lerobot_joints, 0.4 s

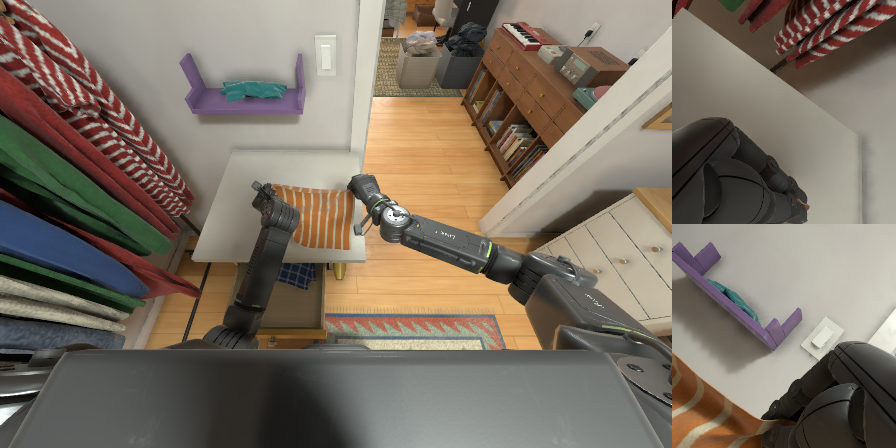R joints 40 38 -73 101 -37 -35 91, 578 -46 1023, 64 29 -71, 65 30 70, 0, tips 12 34 105, 19 41 105, 4 40 106, -11 38 102, -23 40 92. L joints 8 1 -16 103 140 69 -14, 578 206 1021, 98 -3 -18, 9 -78 62, 0, tips 13 -35 106, 18 -42 106, 4 -38 106, -11 -38 103, -23 -40 92. Torso joints 868. Base. Head 0 57. Camera 124 0 1530, 54 0 -84, 0 -100 0
{"right_j1.pos": 40.0, "right_j2.pos": 37.6, "right_j3.pos": -72.6, "right_j4.pos": 101.0, "right_j5.pos": -36.6, "right_j6.pos": -34.8, "right_j7.pos": 90.9, "right_grip.pos": 0, "right_thumb_x.pos": 11.7, "right_thumb_y.pos": 33.6, "right_thumb_z.pos": 105.0, "right_index_x.pos": 19.1, "right_index_y.pos": 41.4, "right_index_z.pos": 105.3, "right_middle_x.pos": 4.1, "right_middle_y.pos": 39.9, "right_middle_z.pos": 106.1, "right_ring_x.pos": -10.8, "right_ring_y.pos": 38.1, "right_ring_z.pos": 101.8, "right_little_x.pos": -23.2, "right_little_y.pos": 40.0, "right_little_z.pos": 92.0, "left_j1.pos": 7.5, "left_j2.pos": 1.4, "left_j3.pos": -16.2, "left_j4.pos": 103.3, "left_j5.pos": 140.3, "left_j6.pos": 69.1, "left_j7.pos": -14.3, "left_grip.pos": 0, "left_thumb_x.pos": 12.7, "left_thumb_y.pos": -35.1, "left_thumb_z.pos": 105.8, "left_index_x.pos": 18.2, "left_index_y.pos": -42.3, "left_index_z.pos": 105.5, "left_middle_x.pos": 3.9, "left_middle_y.pos": -38.4, "left_middle_z.pos": 105.6, "left_ring_x.pos": -10.8, "left_ring_y.pos": -38.4, "left_ring_z.pos": 102.6, "left_little_x.pos": -22.9, "left_little_y.pos": -39.8, "left_little_z.pos": 91.9, "t1.pos": 868.3, "forward.pos": 0.0, "left.pos": 0.0, "turn_left.pos": 0.0, "pan.pos": 0.1, "tilt.pos": 57.3}

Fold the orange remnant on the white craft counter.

{"right_j1.pos": 39.6, "right_j2.pos": 31.7, "right_j3.pos": -70.4, "right_j4.pos": 88.4, "right_j5.pos": -41.0, "right_j6.pos": -28.7, "right_j7.pos": 94.5, "right_grip.pos": 0, "right_thumb_x.pos": 13.8, "right_thumb_y.pos": 48.2, "right_thumb_z.pos": 99.8, "right_index_x.pos": 17.1, "right_index_y.pos": 33.2, "right_index_z.pos": 102.3, "right_middle_x.pos": 3.8, "right_middle_y.pos": 34.7, "right_middle_z.pos": 103.3, "right_ring_x.pos": -10.8, "right_ring_y.pos": 38.1, "right_ring_z.pos": 101.8, "right_little_x.pos": -23.6, "right_little_y.pos": 39.5, "right_little_z.pos": 91.7, "left_j1.pos": 13.1, "left_j2.pos": 1.4, "left_j3.pos": -15.6, "left_j4.pos": 92.0, "left_j5.pos": 143.7, "left_j6.pos": 65.5, "left_j7.pos": -12.0, "left_grip.pos": 0, "left_thumb_x.pos": 13.6, "left_thumb_y.pos": -52.4, "left_thumb_z.pos": 100.1, "left_index_x.pos": 16.7, "left_index_y.pos": -32.3, "left_index_z.pos": 101.9, "left_middle_x.pos": 4.1, "left_middle_y.pos": -34.4, "left_middle_z.pos": 103.6, "left_ring_x.pos": -10.8, "left_ring_y.pos": -39.2, "left_ring_z.pos": 102.5, "left_little_x.pos": -23.6, "left_little_y.pos": -40.1, "left_little_z.pos": 91.8, "t1.pos": 867.8, "forward.pos": 0.0, "left.pos": 0.0, "turn_left.pos": 0.0, "pan.pos": 0.1, "tilt.pos": 57.3}
